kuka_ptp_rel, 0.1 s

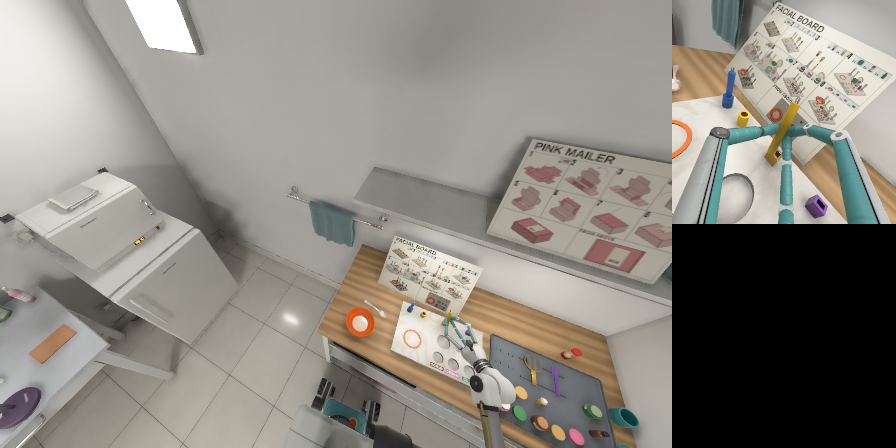R joints -16 40 5 116 66 -33 65, 573 -331 106, 81 43 -39, 44 -89 -6, 7, tips 0 -15 198, 7 6 197, -2 6 198. Torso joints 439. Base. Camera 52 17 1163, 62 25 -74, 36 -93 -1

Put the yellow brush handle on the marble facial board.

PTP_REL {A1 -0.04, A2 -2.83, A3 -3.09, A4 -1.12, A5 1.29, A6 7.19, A7 -5.51}
GRIP(11.0)
